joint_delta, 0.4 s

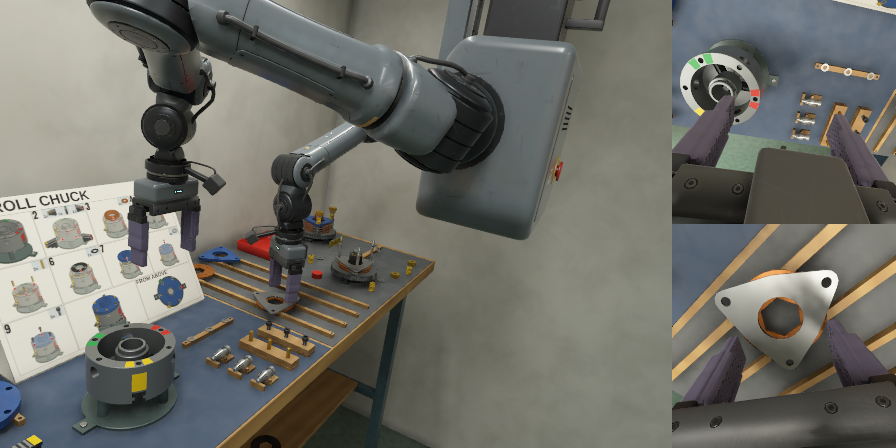R joints 84 14 -114 95 -65 -8 -70, 421 -48 897, 0 0 -100, 87 -50 0, 81. L joints 116 51 -123 113 -72 10 149, 447 293 1074, 0 0 -100, 0 -100 0, 94. Torso joints 589. Base. Camera -132 829 1376, 43 -86 -28, -87 -48 14

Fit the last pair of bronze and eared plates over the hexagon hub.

R497499498497502498497513
